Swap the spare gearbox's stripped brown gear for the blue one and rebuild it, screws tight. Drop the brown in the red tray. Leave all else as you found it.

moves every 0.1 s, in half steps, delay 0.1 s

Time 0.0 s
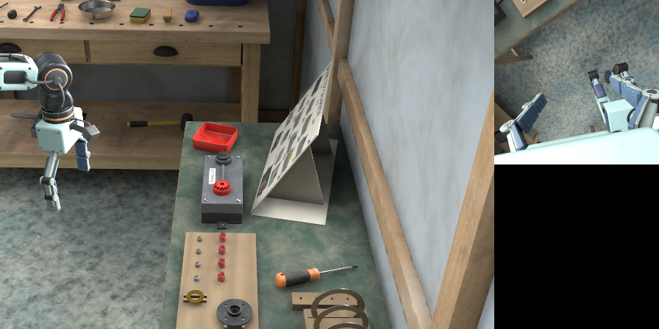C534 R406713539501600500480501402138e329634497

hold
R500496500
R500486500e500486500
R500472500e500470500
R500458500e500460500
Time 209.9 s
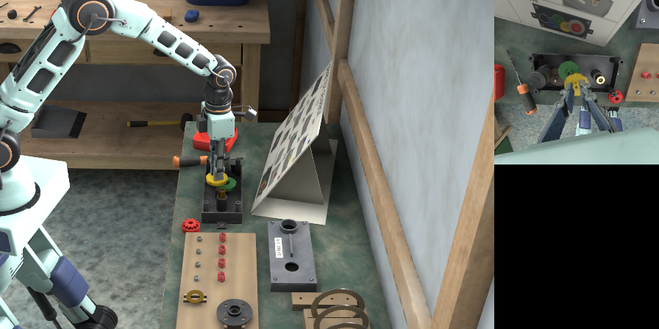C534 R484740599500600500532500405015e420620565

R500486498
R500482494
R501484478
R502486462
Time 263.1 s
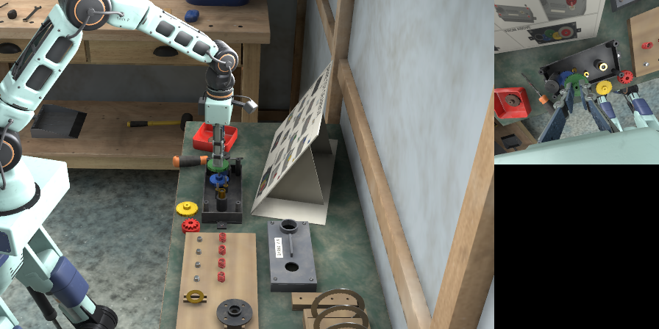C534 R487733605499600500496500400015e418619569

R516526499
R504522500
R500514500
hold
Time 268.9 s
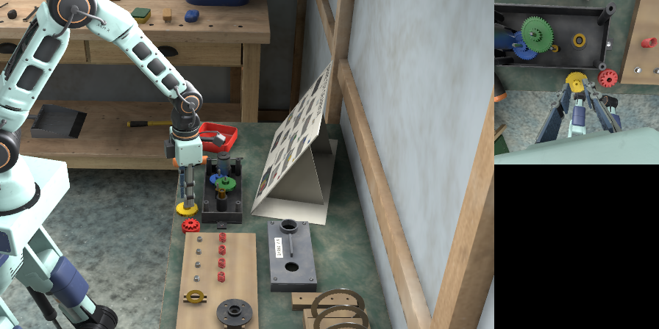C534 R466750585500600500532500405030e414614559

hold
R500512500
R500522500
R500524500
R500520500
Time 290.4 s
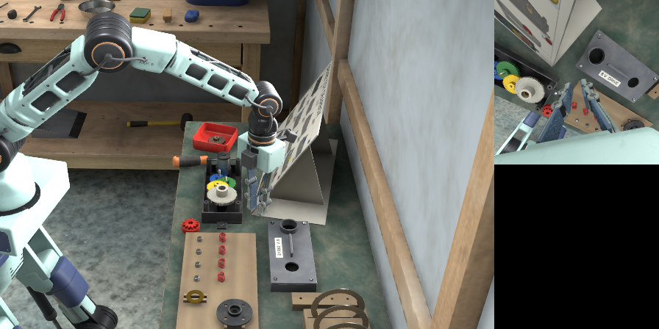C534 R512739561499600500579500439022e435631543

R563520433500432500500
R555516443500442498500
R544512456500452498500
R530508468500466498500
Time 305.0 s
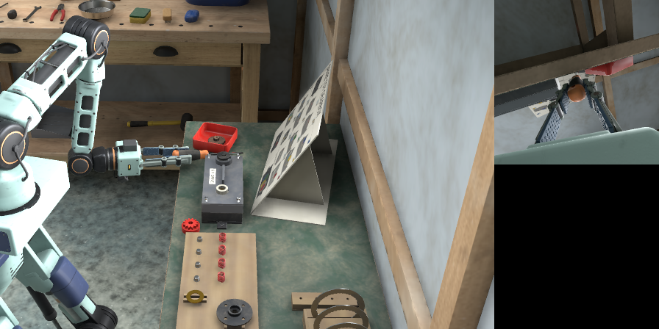C534 R457752637597506524476500597032e402660624

R536418462490530493500
R551424443484544491500
R562428425480554493500
R562432413478562499500
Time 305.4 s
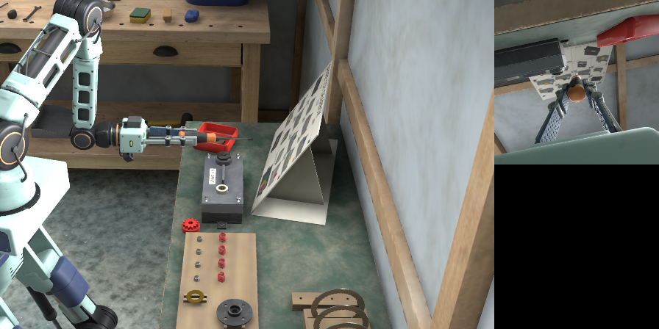C534 R464733629600504503497508600032e401643616

R553434407478568507500
R535442404481572519500
R521452407488570531500
R506462420496566544500
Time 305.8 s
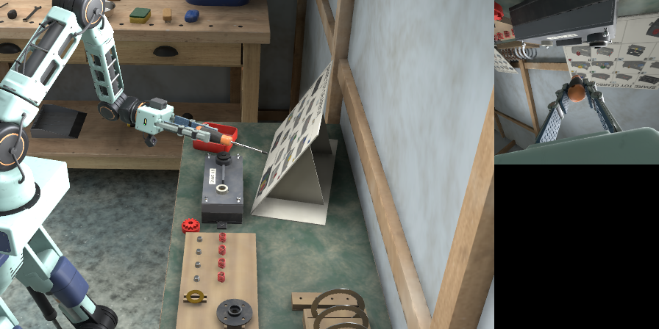C534 R476719610588507454543525586032e405634606

R495472434505560554500
R486480459515548561500
R483484483527538563500
R484480509537526562500
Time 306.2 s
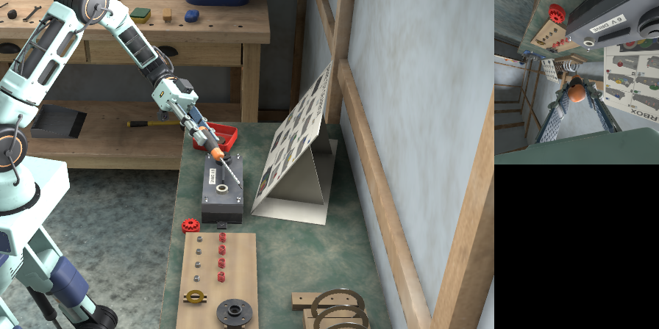C534 R476713595551537423562546563032e410626593

R488474531547514562500
R495462552557500555500
R501448568563488549500
R510430578566478537500
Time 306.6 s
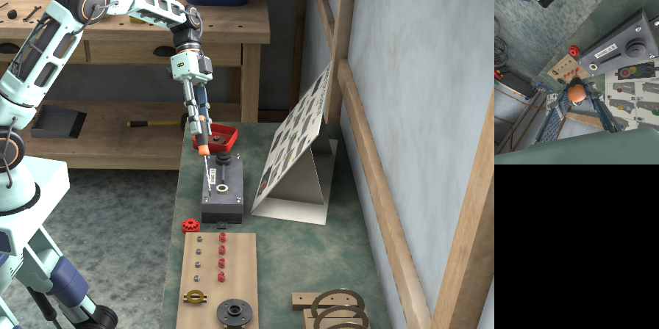C534 R474707601516577438546549574032e413620579

R516420579565474527500
R516422571557474517500
R517436559547476510500
R512464543532482506500
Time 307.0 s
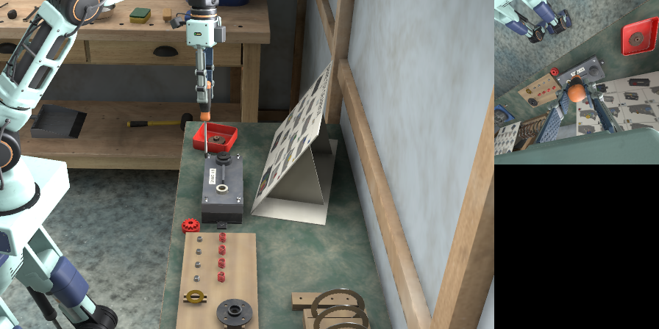C534 R476690617502598482522517596032e413616567

R507490528522488503500
R503512514512494501500
R500518504
R500514500
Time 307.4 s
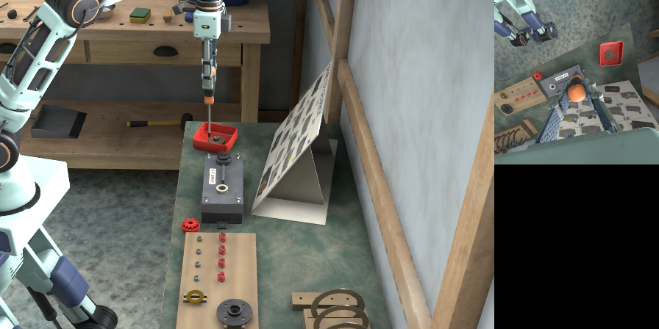C534 R478686624500600500512500599032e414615563

hold
hold
R500500500
hold
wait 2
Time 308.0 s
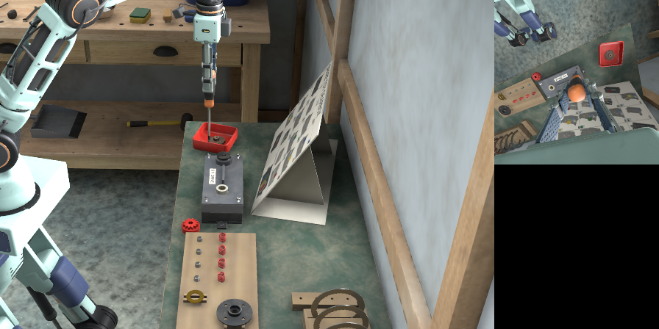C534 R478688624500600500512500599032e414615563

R498514502
R496530506
R498536504
R500532502
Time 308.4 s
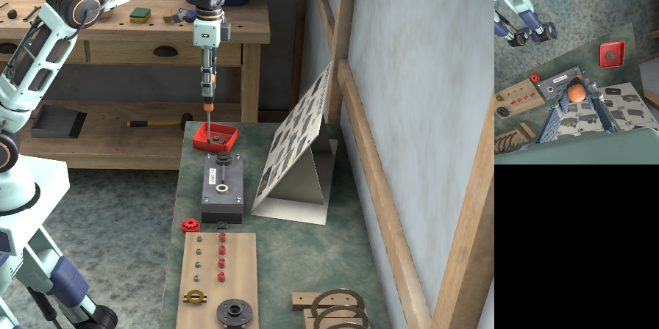C534 R477692625500600500512500599032e415616563

R500524500
R500518498
hold
hold
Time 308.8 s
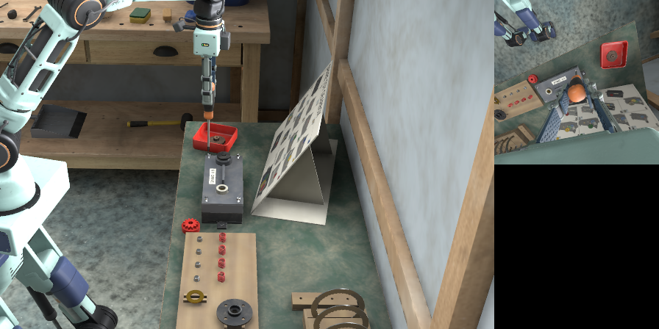C534 R477697625500600500512500599032e416616563

hold
R498500500
R500504500
R500506500
R500508500
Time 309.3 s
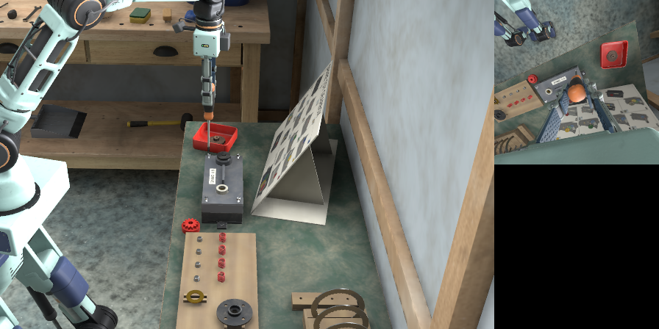C534 R477698625500600500512500599032e416616563

R500510500
R500510500
R500508500
R500508500
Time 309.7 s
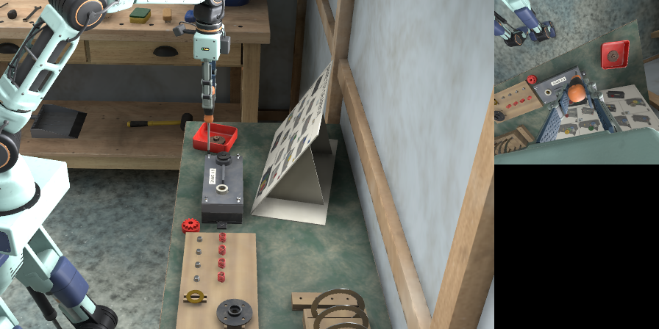C534 R477700625500600500512500599032e416617563

R498510500
R500500500
hold
hold
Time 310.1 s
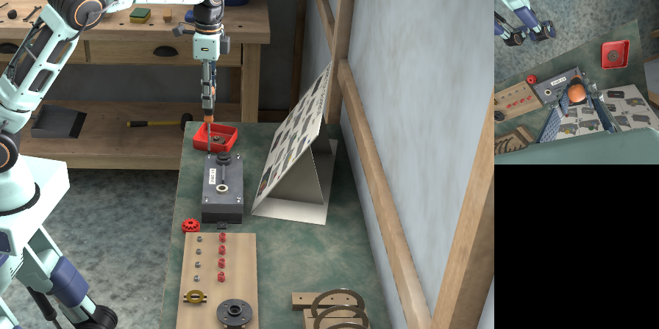C534 R477700625500600500512500599032e416616563

hold
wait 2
R500498502
hold
R500500500
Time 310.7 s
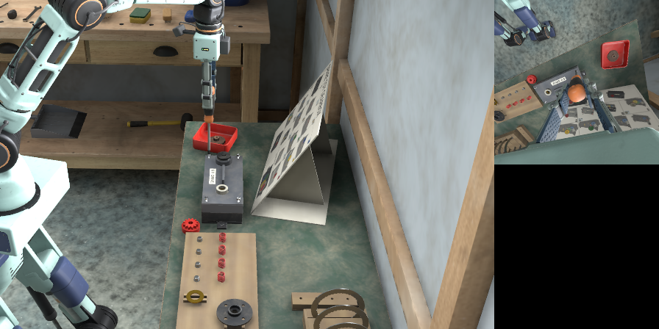C534 R477700625500600500512500599032e416617563

R500504500
R498508500
R502510502500504502500
R502510502500524502500
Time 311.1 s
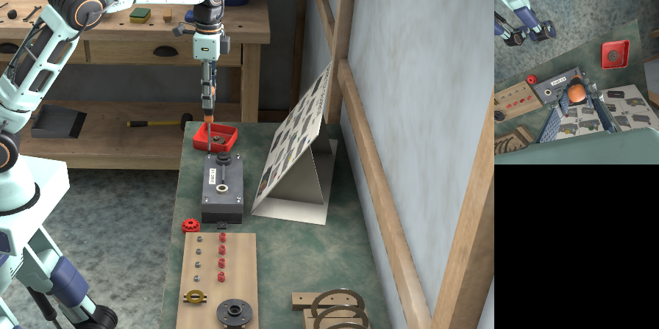C534 R477700625501600500513500599032e416617563

R502510500500552502500
R500510500500584500500
R500510498500606500500
R500510498500616500500
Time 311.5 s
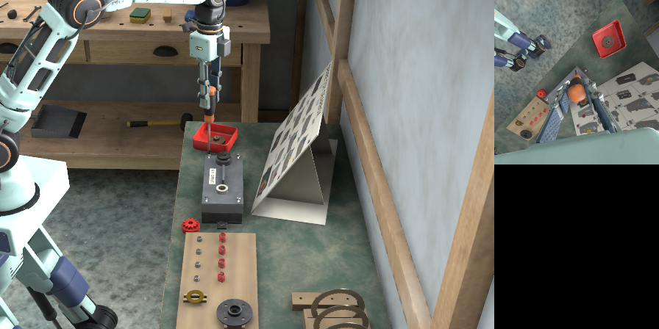C534 R478700625500600500557500582032e415616565

R500510498500620500500
R500510502498622500500
R498510502498620500500
R498510502498622500500
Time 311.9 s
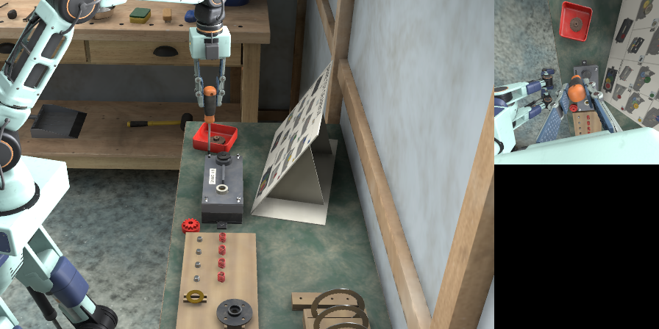C534 R478700624500600500600500508032e412615568

R498510498500622500500
R502510498500620502500
R500508498500620502500
R496508500500620500500
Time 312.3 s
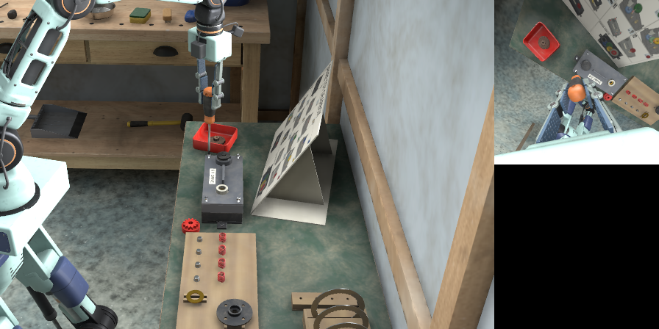C534 R478700624500600500568500427032e410615571

R496508502498620500500
R496508500500620500500
R496508502500620500500
R496508502500620500500
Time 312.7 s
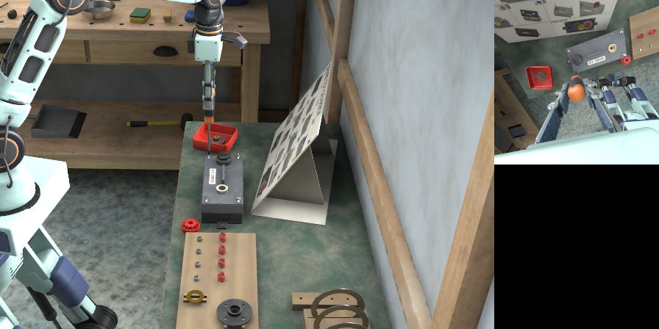C534 R477700624500600500485500401032e407614574

R498508504500618502500
R500508504500622502500
R498508504500622500500
R498508504500622500500
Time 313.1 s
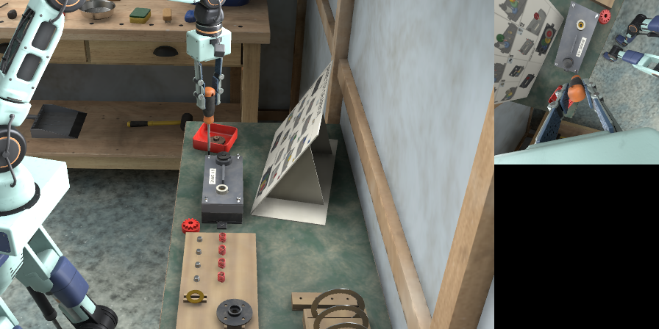C534 R477700624500600500413499450032e405614578

R498508504500610500500
R498508504500570500500
R498508502500526500500
hold
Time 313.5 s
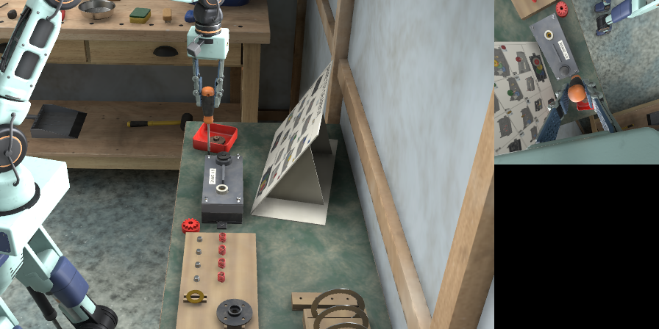C534 R477701625500600500401501512032e402615581

hold
R500500500
R500492502500492502500
R500492498502454502500
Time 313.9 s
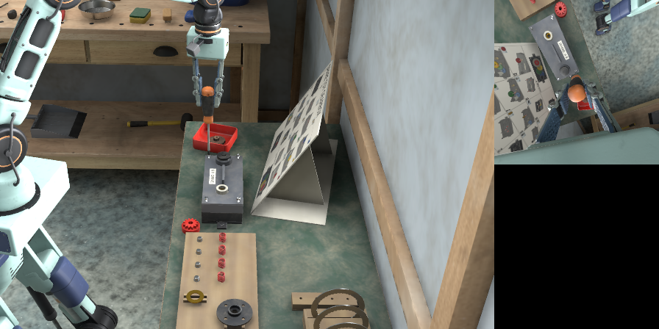C534 R477700625500600500401500512032e402615581

R500496498502410502500
R500498498502390500500
R500498498502388500500e503498490
R500500496502388500500
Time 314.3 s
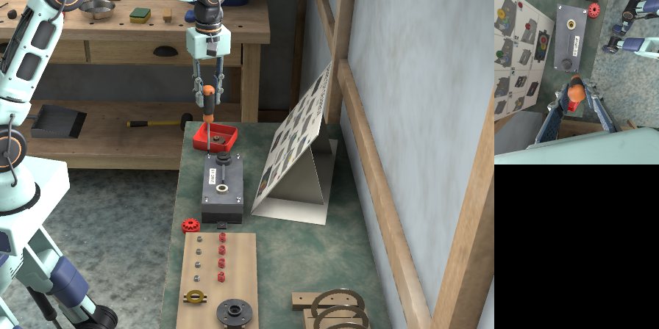C534 R477699625500600500414500449032e404614578

R500500498500386500500
R502500498500388500500
R500498500500388500500
R504500500502386502500
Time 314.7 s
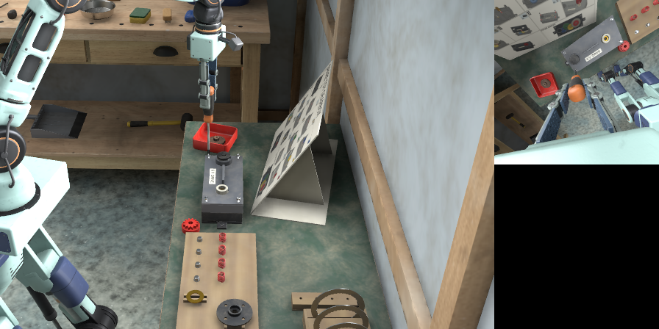C534 R477700624500600500482500402032e405614576

R504500498502384502500
R502500498502384500500
R500498502500388500500
R500498502500388500500
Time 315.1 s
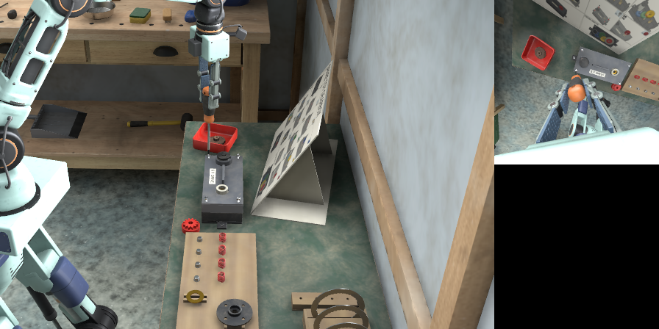C534 R477699624500600500563500422032e408614572

R500502504500386500500
R500500500502386500500
R504500500502386502500
R504500502500386502500
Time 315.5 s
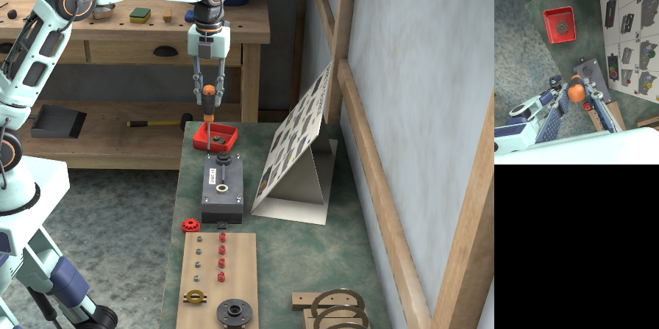C534 R477699624500600500600500497032e410615569

R500500502500386500500
R498500502502386500500
R498500502502386500500
R502502502502386502500
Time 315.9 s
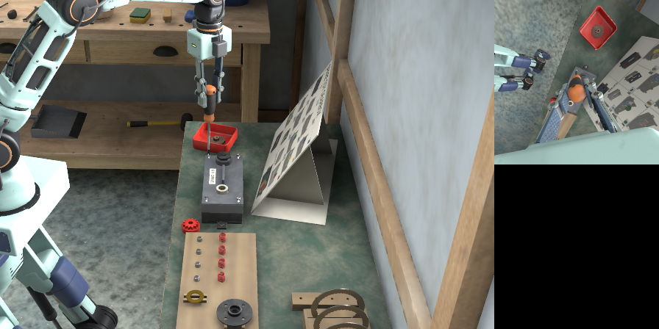C534 R478699625500600500568500574032e414616566

R500502504500394502500
R498500502500436500500
R498500500500478500500
hold
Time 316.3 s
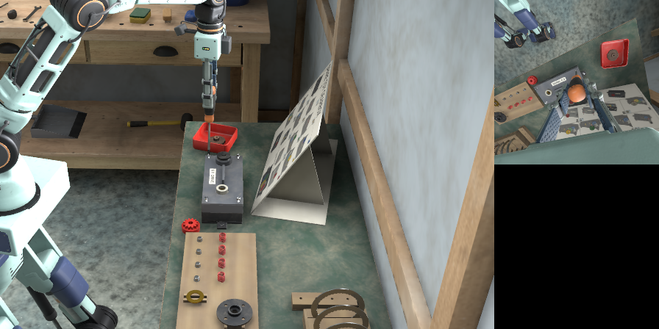C534 R478700625500600500513500599032e417617563

hold
R502506498
R500510498500504500500
R500510498500524500500
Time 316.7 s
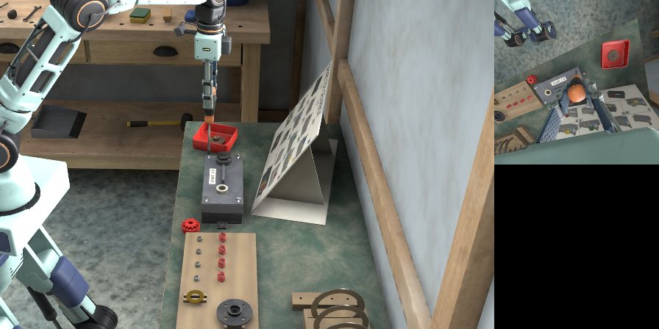C534 R478700625500600500513500599032e417617563

R500508498500550500500
R500510498500584500500
R500510500498608500500
R500510500498618500500
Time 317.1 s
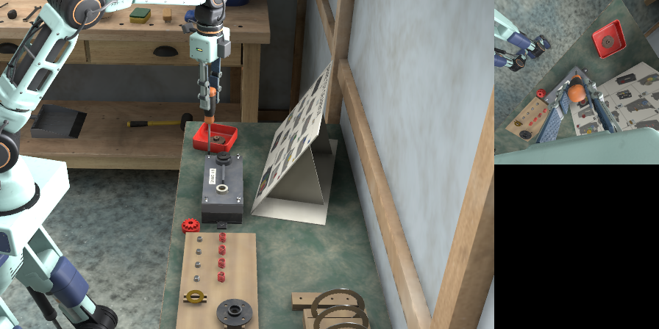C534 R478701624500600501557500582032e415616564

R500510500498620500500
R500510500498622500500
R498510500498622500500
R498510500498620500500
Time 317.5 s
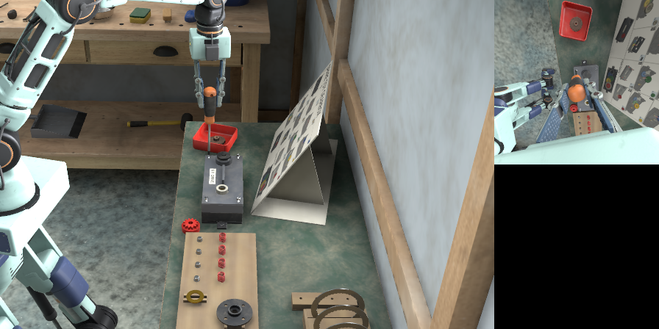C534 R478701624500600500600500508032e412615568

R498510498500620500500
R496510498500622500500
R496510502498622500500
R500510502498622502500
